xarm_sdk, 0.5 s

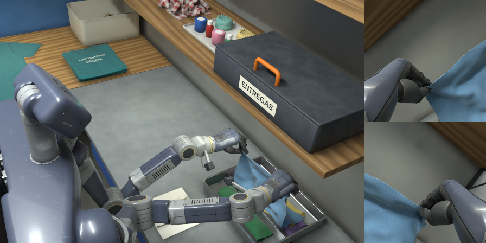R 714 -112 206, 69 13 -71, 70 14 70, 0, tips 15 43 124, 21 51 126, 3 45 125, -12 47 122, -27 49 109. L 692 93 197, 70 -6 -71, -71 6 -71, 0, tips 14 -46 123, 23 -51 126, 2 -48 125, -12 -47 122, -28 -48 110. Base. Camera -3 -712 1126, 38 69 -62, 89 -45 4
right.set_servo_cartesian([713.6, -112.3, 205.7, 135.2, 0.0, 101.0])
right.set_gripper_position(0)
right.move_thumb(15.1, 43.4, 123.7)
right.move_index(20.9, 51.4, 126.0)
right.move_middle(2.8, 45.0, 124.6)
right.move_ring(-12.3, 47.3, 121.8)
right.move_little(-27.2, 49.0, 109.3)
left.set_servo_cartesian([691.8, 93.2, 196.8, -135.1, 0.0, -95.2])
left.set_gripper_position(0)
left.move_thumb(13.9, -46.1, 123.0)
left.move_index(23.0, -50.6, 125.8)
left.move_middle(2.0, -48.1, 125.1)
left.move_ring(-12.3, -47.2, 121.7)
left.move_little(-28.0, -48.5, 109.6)
base.move(0.0, 0.0, 0.0)

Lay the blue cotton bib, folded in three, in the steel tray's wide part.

right.set_servo_cartesian([739.9, -111.2, 186.7, 135.1, -0.1, 101.0])
right.move_thumb(18.9, 71.9, 108.2)
right.move_index(19.2, 31.1, 116.5)
right.move_middle(4.7, 38.8, 120.2)
right.move_ring(-12.3, 47.9, 121.8)
right.move_little(-27.1, 49.0, 109.3)
left.set_servo_cartesian([716.5, 94.3, 177.6, -135.2, 0.1, -95.2])
left.move_thumb(18.7, -73.2, 108.4)
left.move_index(18.8, -31.1, 116.7)
left.move_middle(4.5, -39.5, 120.5)
left.move_little(-27.9, -48.5, 109.6)
base.move(0.0, 0.1, 0.0)
